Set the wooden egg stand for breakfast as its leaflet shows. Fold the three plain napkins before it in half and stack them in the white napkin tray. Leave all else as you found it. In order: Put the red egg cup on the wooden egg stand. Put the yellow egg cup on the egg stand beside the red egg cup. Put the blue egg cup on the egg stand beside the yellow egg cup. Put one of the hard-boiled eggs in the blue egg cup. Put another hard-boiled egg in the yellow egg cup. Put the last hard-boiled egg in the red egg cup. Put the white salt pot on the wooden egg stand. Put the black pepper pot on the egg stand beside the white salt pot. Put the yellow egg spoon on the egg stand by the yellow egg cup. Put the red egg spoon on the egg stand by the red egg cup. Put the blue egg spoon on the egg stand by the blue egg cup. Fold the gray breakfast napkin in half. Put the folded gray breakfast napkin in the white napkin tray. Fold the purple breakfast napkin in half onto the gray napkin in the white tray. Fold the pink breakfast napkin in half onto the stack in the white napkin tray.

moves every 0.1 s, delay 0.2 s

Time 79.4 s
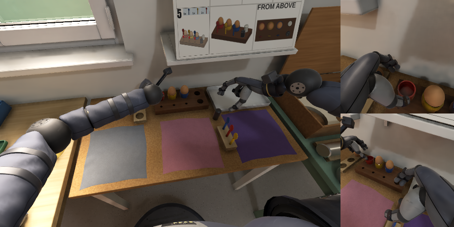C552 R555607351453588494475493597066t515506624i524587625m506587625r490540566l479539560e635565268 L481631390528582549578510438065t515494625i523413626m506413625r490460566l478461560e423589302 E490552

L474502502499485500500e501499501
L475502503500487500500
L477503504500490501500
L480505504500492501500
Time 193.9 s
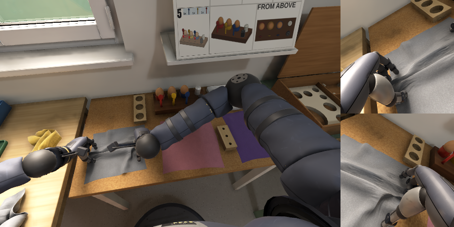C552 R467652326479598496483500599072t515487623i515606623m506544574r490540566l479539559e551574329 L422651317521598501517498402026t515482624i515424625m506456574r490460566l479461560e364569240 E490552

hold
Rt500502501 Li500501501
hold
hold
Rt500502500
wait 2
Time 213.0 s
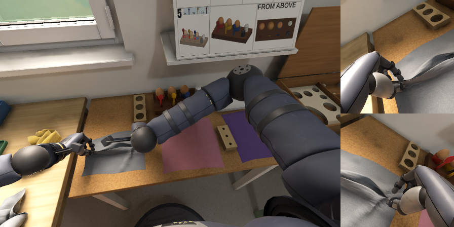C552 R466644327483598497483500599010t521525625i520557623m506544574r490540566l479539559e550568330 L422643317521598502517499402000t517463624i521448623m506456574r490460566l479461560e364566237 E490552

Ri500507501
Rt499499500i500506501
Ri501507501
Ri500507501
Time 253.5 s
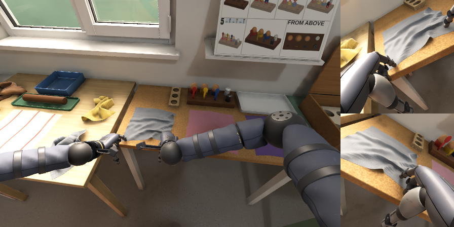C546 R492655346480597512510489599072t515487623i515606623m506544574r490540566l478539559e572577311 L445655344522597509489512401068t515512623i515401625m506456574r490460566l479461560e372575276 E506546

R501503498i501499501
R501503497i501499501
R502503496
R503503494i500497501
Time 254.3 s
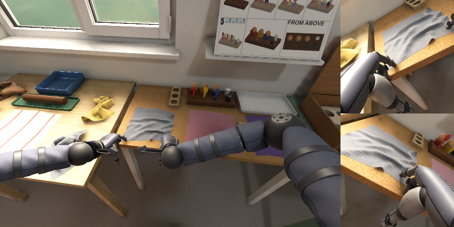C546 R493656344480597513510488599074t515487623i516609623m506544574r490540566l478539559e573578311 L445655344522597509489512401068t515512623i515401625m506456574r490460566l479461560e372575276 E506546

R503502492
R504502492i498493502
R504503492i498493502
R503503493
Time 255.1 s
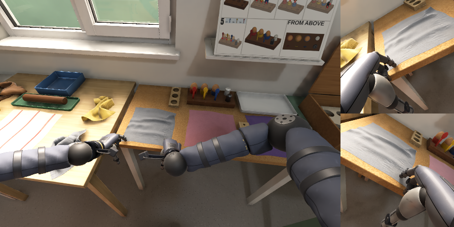C546 R495656338480597514510488599072t515487623i515606623m506544574r490540566l478539559e575578310 L445655344522597509489512401068t515512623i515401625m506456574r490460566l479461560e372575276 E506546

Ri499488503
R502503497i498486503
R502503497i498486503
Ri498487503
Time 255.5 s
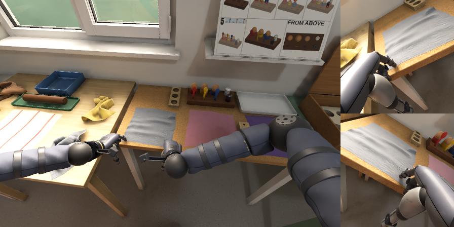C546 R495656337480597514510488599072t515487623i516604624m506544574r490540566l478539559e576578310 L445655344522597509489512401068t515512623i515401625m506456574r490460566l479461560e372575276 E506546

R501504497498501500500
hold
R502504498
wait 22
Ri498488502
hold
hold
Li499507502
hold
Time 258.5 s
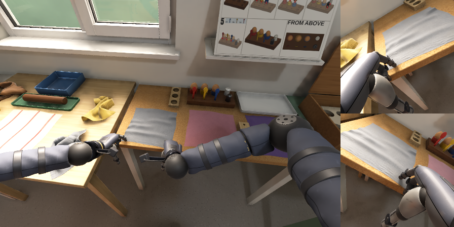C546 R495655337480597514510488599071t515487623i515602624m506544574r490540566l478539559e576578310 L446655344522597509489512401068t515512623i515401625m506456574r490460566l479461560e372575276 E506546

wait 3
Li500505501
hold
Rt500504501i499489503 Lt500490502i500508502
R501503498t500512502i500494502 L500502499t500482501i500512500
R501502498t500512501i500496501 Li500510500
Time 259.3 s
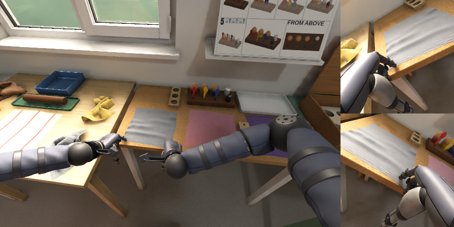C545 R495655337480597514510488599070t515488623i515602624m506544574r490540566l478539559e576578310 L446655344522597509489512401068t515512623i515402626m506456574r490460566l479461560e372575276 E506546

R501500498t500513500i500497501 L500500500t500488500i500496499
R501496499t499510500 L500496499t500487500i500493499
R501491500t499512500 L500491500t500495500i500504500
R501487502 L500488503t500489500i500518501m500500498r500499498l500500498
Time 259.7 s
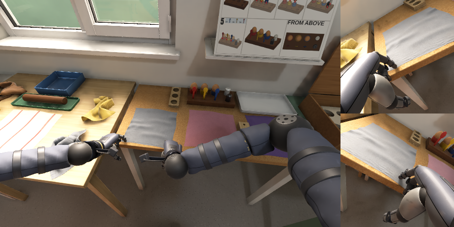C546 R495655337480597513510489599055t516503624i516603625m506543574r490540566l478539559e576578310 L446654344522597508489511401048t516493624i515403626m506456574r490460566l479461560e371574276 E506546

R501486505499500500500t501508500i500491502m500500499r500500499 L501487506499500500500t501482498i501528500m500500497r500500497
R502486509499501500500t500503500i499498500m501500500r499500500 L502487510499501500500t500498500i500500499m500500501r500500501l500500501
R503489514498501500500t500503500i499492499m500500501r499500500 L504490515499501500500t500502500i500499499m500500502
R504492519498501500500t500502500i500494499m500500501r500500501 L504493520498501500500t499505501i500504499
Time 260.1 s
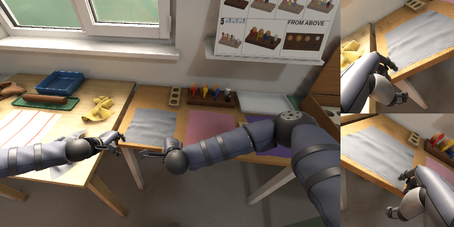C546 R496649338480597512511490599040t515514625i515595627m506544574r490540566l478539559e577574311 L446649346522597507489510401021t516476624i516423626m506456572r490460564l479461558e371572276 E506546

R505495524498502501500i500492499 L505495526497502500500t500490499i501521498m500500498r500500499l500500499
R505497527497502501500t500502500i500490500 L506497529497502501500t500501500i500501500m499500500r499500500l500500499
R505498528497502500500i500489500 L506499530498502501500t500503500i500498500l500501500
R505498528498502500500t500498500i500494500 L505499530498502500500i499494501m500500501r500500501l500500501e514500523
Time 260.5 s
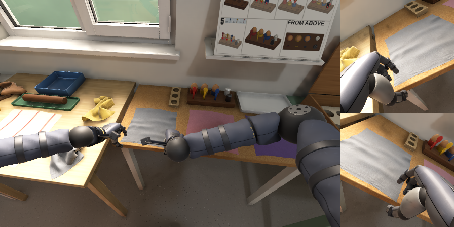C546 R498646347480597509513493599034t515516625i515587626m506543575r490540566l478539559e579570311 L448646355522598503487506401018t515476624i516430625m506456573r490460565l479461559e375573284 E506546

R505499528498502501500t501511498i501490499m500500498r500500498l501500499 L505499530497502500500e515497524
R506500528497502501500t500501500i500497500m500500499r500500499l501500500 L506499530498502501500e516499523
R506500527t500508499i501490499m500500499 L506500529498501501500e516500521
R504501525498501500500t499496500i499502500m500500501r500500501l500500501 L505501527498501500500e516501519
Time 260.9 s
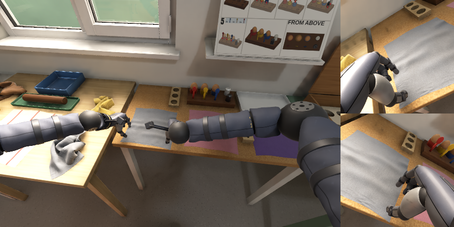C546 R500646360480598506516498599023t516521624i515575625m506544574r490540566l479539559e578568312 L450646369521598498483502401027t515482624i515424626m506456574r490460566l478461560e382572294 E506546

R503502522t500497500i500502500 L503502523499501500500e514500516
R502503519499501500500 L502504520
R502504515 L502504516500500500500
R502504512 L502503513
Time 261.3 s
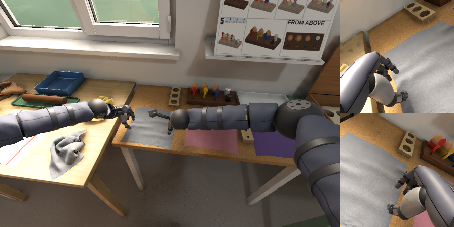C546 R502647370480598503518501598025t515519624i515575625m506543574r490540566l479539559e575568312 L452647380521598496482499402027t515482624i515424626m506456574r490460566l478461560e388572301 E506546

R501504509 L501503510
R501503506 L501502506
R501502503 L500501503
R500501502 L500501502
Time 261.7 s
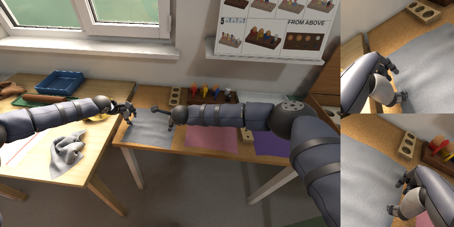C546 R502648375479598503518501598026t515519624i515575625m506543574r490540566l479539560e573570313 L453648385521598495482499402027t515482624i515424626m506456574r490460566l478461560e391573304 E506546

R500500501
hold
hold
L500500499
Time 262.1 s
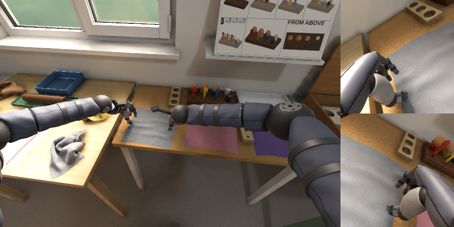C546 R503649376480598503518501598026t515519624i515575625m506543574r490540566l479539560e573570313 L453649386521598496482499402027t515482624i515424626m506456574r490460566l478461560e392574304 E506546

R500501499 L500501499
R500503499 L500503498
R500506498 L500505498
R500507498 L500506498
R501507499 L500507498
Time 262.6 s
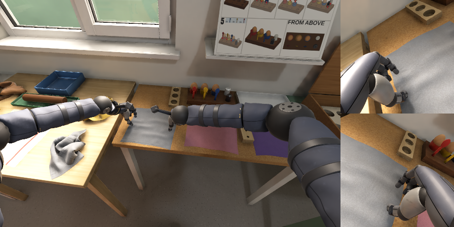C546 R503650376479598503518501598026t515519624i515575625m506543574r490540566l479539560e573571312 L453650385521598496482499402027t515482624i515424626m506456574r490460566l478461560e392574304 E506546

R501506500 L500507498
R500505499 L500505499
R500504499 L500504500
R500504500 L500504499
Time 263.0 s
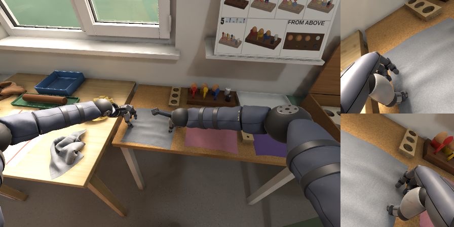C546 R503653375480598503518501598026t515519624i515575625m506543574r490540566l479539560e572572312 L453652385521598496482499402027t515482624i515424626m506456574r490460566l478461560e392575304 E506546

L500504499
Li500501499
Ri499501500 L500505500
hold
hold
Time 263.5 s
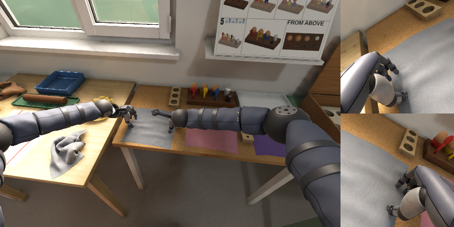C545 R503653376479598503518500598026t515518624i515575625m506543574r490540566l479539560e572573313 L453653385521598496482500402026t515482624i515424625m506456574r490460566l478461560e392576305 E506546

R500504500
Rt500499501 L500504500499500501500i500500501
L500504500498500501500
R500504500499500500500
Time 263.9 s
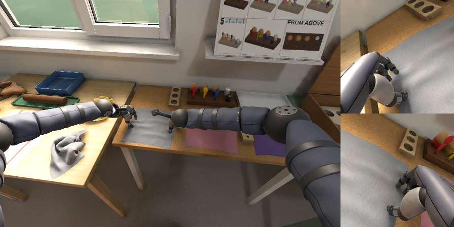C545 R503653376479598503518500598026t515518624i515575625m506543574r490540566l479539560e572573313 L453653385520598495482499402026t515482624i515425625m506456574r490460566l478461560e392576305 E506546

hold
Li500499500
Ri500501501
hold
Lt501489500i504502500
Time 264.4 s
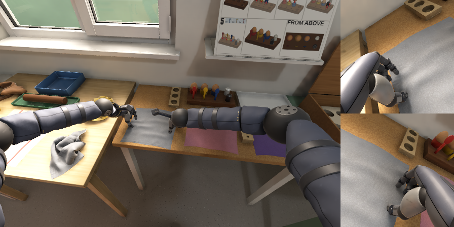C545 R503653376479598503518501598026t515518625i515575625m506543574r490540566l479539560e572573313 L453653385520598495482499402026t515482624i515425625m506456574r490460566l478461560e392576305 E506546

Rt500499500 Li504507500
hold
Ri500502500 Lt501489499
Lt502485498
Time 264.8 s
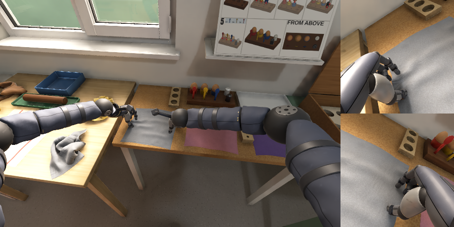C545 R503653376479598503518501598026t515518625i515575626m506543574r490540566l479539560e572573313 L453653385520598494482498402018t515477625i519430625m506456574r490460566l478461560e392576305 E506546

Lt503481497
Lt502484497
Rt500498500 Lt500497500
Ri500502500 Lt499508502
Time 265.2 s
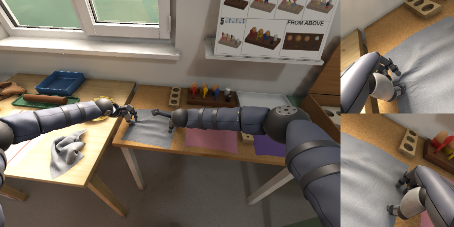C545 R503653376479598503518501598026t515518625i515575626m506543574r490540566l479539560e572573313 L453653385520598494482498402002t518461623i519433625m506456574r490460566l478461560e393576305 E506546

Lt498510502i500499501
hold
Li501500501
Rt500498500i499503500
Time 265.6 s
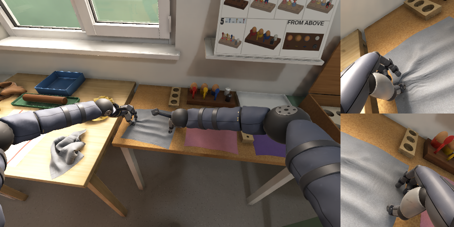C545 R503653376479598503518501598026t515518625i515575625m506543574r490540566l479539560e572573313 L453653385520598495482498402007t517467624i519434625m506456574r490460566l478461560e393576305 E506546

Rt501504500i503499500
Rt501511500i504492500 Li500499500
Ri504493500
Rt502515499i504492500
Rt503520497i502495500
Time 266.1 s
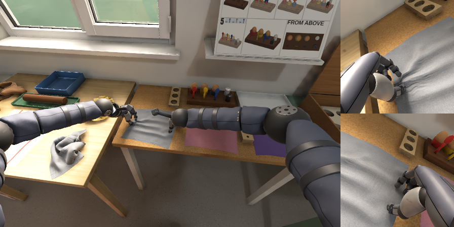C545 R502653376479598503518501598020t515521625i519570625m506543574r490540566l479539560e572573313 L453653385520598495482498402008t517468624i519434625m506456574r490460566l478461560e393576305 E506546

Rt503522496
Rt502520495
Rt500505498 Lt499505500
Rt499491502 Lt498507500
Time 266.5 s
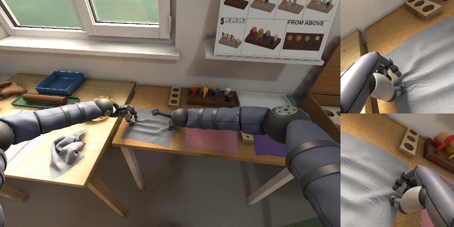C545 R503653376479598503518501598000t518543622i521564625m506543574r490540566l479539560e572573312 L453653385520598494482498402008t517469624i519434625m506456574r490460566l478461560e393576305 E506546

Rt498485503i500502500 Lt499505500
Ri501503501 Lt500501500
Rt499493501
Rt499490502i501504502
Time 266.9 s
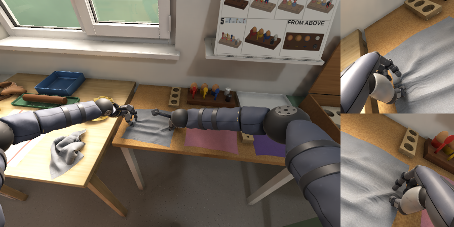C545 R503653376479598503518501598005t517534623i521564625m506543574r490540566l479539560e572573312 L453653385520598495482498402012t516472624i519434625m506456574r490460566l478461560e393576305 E506546

Rt498487502 Lt500498501i502503500
R500503500499500500500t498488502i500505501 Lt501489500i502505500
Rt498489501i499505500 Lt500489500i502511497
Rt498492501i498504499 Lt500488499i501511496
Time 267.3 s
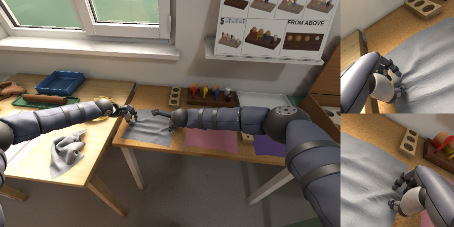C545 R503653376479598503518501598013t516527625i522566626m506543574r490540566l479539560e572573313 L453653385520598494482498402009t516471625i521436625m506456574r490460566l478461560e393576305 E506546

Rt498496501i499499499 Lt500484498i500510497
Rt498501501i500497500 Lt500480495i499508498
Rt499505500i501496500 Lt500477493i499507498
Rt500507499 Lt499478492i499507497
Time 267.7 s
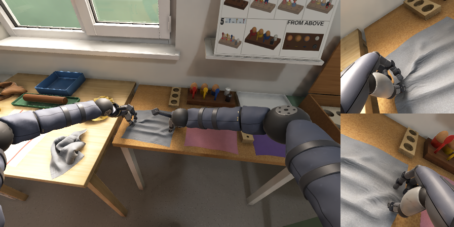C545 R503653376479598502518501598015t515525625i520567626m506543574r490540566l479539560e572573313 L453652385520598494482497402000t516463626i521448622m506456574r490460566l478461560e392575305 E506546

Rt500509498 Lt499478491
Rt500511497 Lt499480492
Rt501512496 Lt501490496
Lt502495498
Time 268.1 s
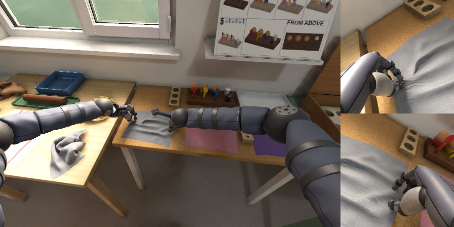C545 R502653376479598502518502598009t515530624i521565626m506543574r490540566l479539560e572573313 L453653385520598494482498402000t515460625i521447623m506456574r490460566l478461560e393576305 E506546

R500503501t500499500 Lt502495498
Rt500493502i500503500
Rt500492503i499504501 Lt503491497
R500503500498500500500t500494502i499506502 Lt502494498
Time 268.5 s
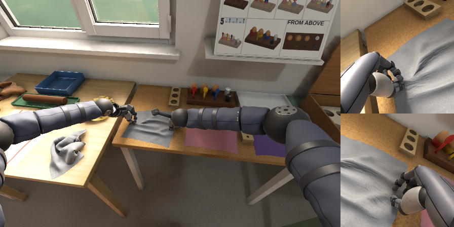C545 R503653376479598503518501598003t516535623i521563625m506543574r490540566l479539560e572573313 L453653385520598494482498402000t515462625i521448622m506456574r490460566l478461560e393575305 E506546

R500503500497500501500t499490502
R501504501496500501500t499489502i500506502 Lt502495499
R501504501496500500500t500496500i501506501
Rt501502500i502506501
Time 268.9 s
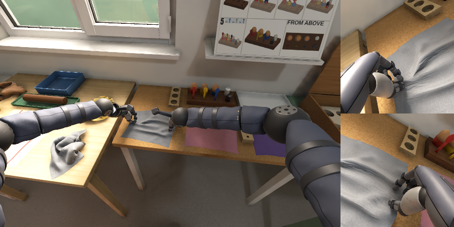C545 R502653376478598499518505598013t515526625i520564626m506543574r490540566l479539560e572572313 L453653385520598494482498402000t515462625i521449622m506456574r490460566l478461560e393576305 E506546

Rt501504499i502507500
hold
Rt500502500
Rt501509500i500503501
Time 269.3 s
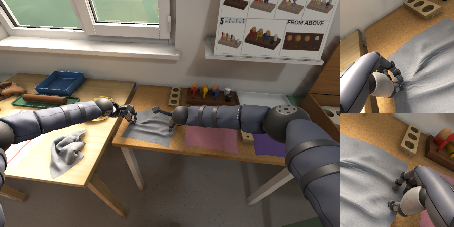C545 R503653376478598498518506598011t516528624i522565625m506543574r490540566l479539560e572572313 L453653385520598494482498402000t515462625i521449622m506456574r490460566l478461560e393576305 E506546

Rt502513499i500495500
Rt501514499i500492499
Rt501516497
Rt501510498 Lt503490497
Rt501511497 Lt503492497
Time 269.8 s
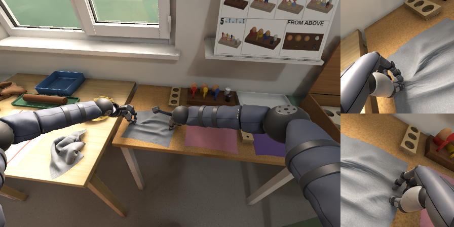C545 R503653376478598498518506598000t517539624i522561624m506543574r490540566l479539560e571572313 L453653385520598494482498402000t515462625i521449622m506456574r490460566l478461560e393576305 E506546

Rt501508497 Lt502494498
Rt500504498 Lt502495498
Rt500500499 Lt502494498
Rt500498500
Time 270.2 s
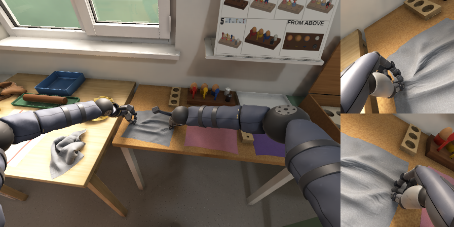C545 R502653375478598497518507598000t517546623i522558624m506543574r490540566l479539560e571572313 L453653385520598494482498402000t516462625i521449622m506456574r490460566l478461560e393576305 E506546

Rt500498500 Lt502494499
Rt500498501 Lt503490498
Lt503488497
Ri500499500 Lt504483495
Rt497481501i496505501 Lt503486495
Rt496468501i493517502 Lt503487495
R500500501t497463500i495522502 L499504500t503490496
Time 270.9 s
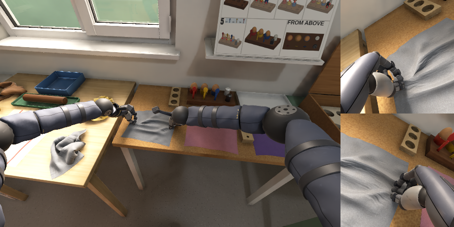C545 R503653376478598498518506598000t517542623i521558624m506543574r490540566l479539560e571572313 L453653385520598494482498402000t516461625i521448622m506456574r490460566l478461560e393575305 E506546

R502498501t499473498i497524501 L499502500t502494498
R502495502t500493499i495521500 L499499501t502495498
R500492502t500506500i495514499 L500497501t502496499
R499489502t500510502i497504500 L500494500
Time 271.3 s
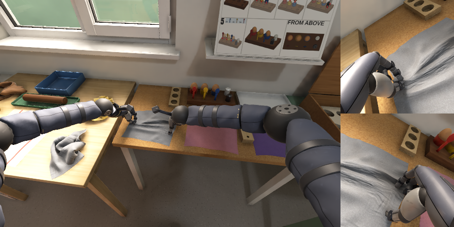C546 R503652375479598497518506598041t514506623i515581625m506543574r490540566l479539560e572571312 L453652385520598494482498402000t516462625i521448622m506456574r490460566l478461560e392575305 E506546

R500490503501500500500t501507501i502494501 L499492499
R500493505i503491501 L500492499
R500495505501500500500 L501493500
R500497504501500500500 L500494501
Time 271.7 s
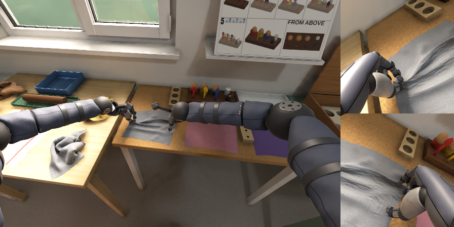C545 R503648377479598498518506598031t515516624i514581625m506543574r490540566l479539560e572569313 L453650384520598494482498402000t516463625i521450621m506456574r490460566l478461560e392574304 E506546

R500498502501500500500 L500494500
R500499501 L500495500
L500497500
hold
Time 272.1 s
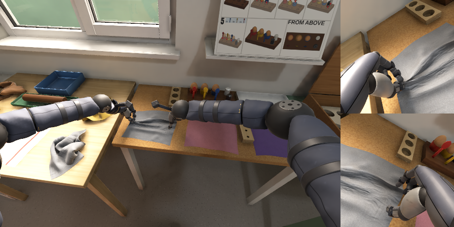C546 R503647378479598500518504598029t515516624i515578626m506543574r490540566l479539560e572569313 L453647385520598494482498402000t516463625i521451621m506456574r490460566l478461560e391573304 E506546

hold
Li500503499
L500499499
R500500500t500491500i500508500
hold
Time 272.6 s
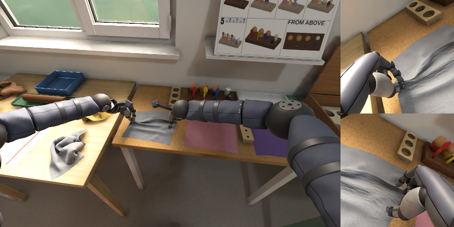C546 R503647378479598500518504598029t515516624i515578626m506543574r490540566l479539560e572569313 L453647384520598494482498402000t516462625i521452621m506456574r490460566l478461560e391573304 E506546

hold
hold
hold
hold
R500500501
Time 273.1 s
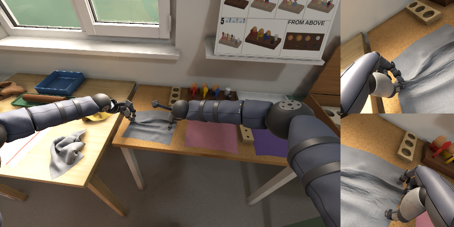C546 R503647378479598500518504598042t515508624i515586626m506543574r490540566l479539560e572569313 L453647384520598494482498402000t516462625i521452621m506456574r490460566l478461560e391573304 E506546

R499500501501500500500
R499501502
R499502502
R499502502
R499503502501500499500
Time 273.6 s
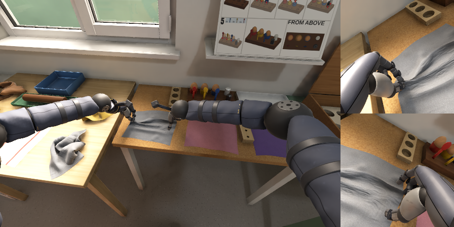C546 R502647379479598500518504598042t515508624i515586626m506543574r490540566l479539560e571569313 L453647384520598494482498402000t516462625i521452621m506456574r490460566l478461560e391573304 E506546

R500504502
R500506501
R500507500
R500507500
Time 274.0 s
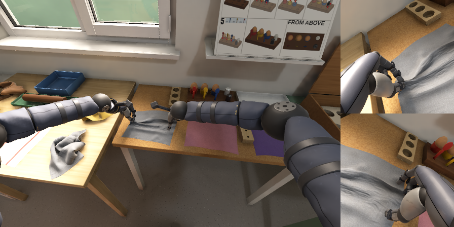C546 R502649380479598501518503598042t515508624i515586626m506543574r490540566l479539560e570571313 L453647384520598494482498402000t516462625i521452621m506456574r490460566l478461560e391573304 E506546

R500506500
R500506500
R500505500
R500504500
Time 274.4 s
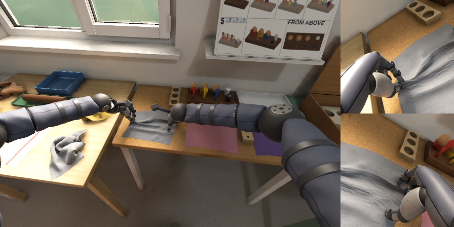C546 R502652380479598501518503598042t515508624i515586626m506543574r490540566l479539560e569572313 L453647384520598494482498402000t516462625i521452621m506456574r490460566l478461560e391573304 E506546

R500504500
Ri500501500
R500504499 L500501501
R500504499
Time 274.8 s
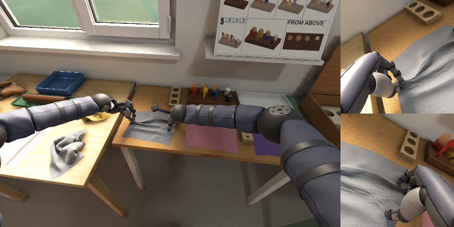C545 R502653381479598502518502598042t515507624i515585625m506543574r490540566l479539560e568573313 L453647385520598494482498402000t516462625i521452621m506456574r490460566l478461560e391573304 E506546

hold
Ri500501500
Ri500502500
Rt502514500
hold
Rt501511500
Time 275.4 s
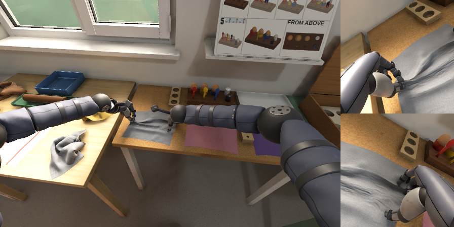C545 R502653380480598502518501598040t516510624i515586625m506543574r490540566l479539560e569573313 L453647385520598494482498402000t516462625i521452621m506456574r490460566l478461560e391573304 E506546

hold
hold
hold
hold
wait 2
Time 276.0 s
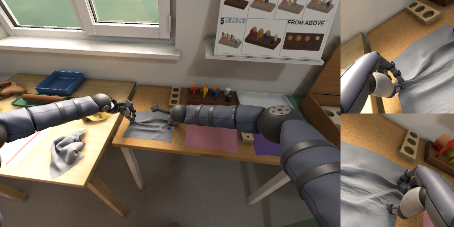C545 R502653380480598502518502598029t517521624i515586625m506543574r490540566l479539560e569573313 L453647385520598494482498402000t516462625i521452621m506456574r490460566l478461560e391573304 E506546

hold
R500504500498500501500
R500504500497500501500
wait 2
R501504500498500500500t501504500i505501500
Rt501511500i505493500
